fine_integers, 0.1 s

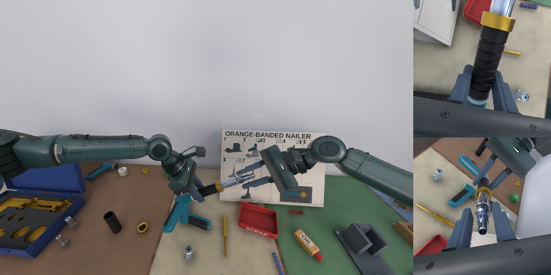R 413 -73 226, 0 84 -55, 61 43 67, 29. L 415 53 145, 0 -52 -85, -100 0 0, 29. Base. Camera 120 8 530, 86 8 -50, 9 -100 0
41326,-7330,22587,-8085,-23885,-12948,2865,41513,5334,14470,19055,-19106,5385,2877,0,0,0

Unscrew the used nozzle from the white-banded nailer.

41330,-7333,22581,-13091,-19755,-10743,2865,41491,5358,14649,19047,-19084,5371,42,-6,-1,0
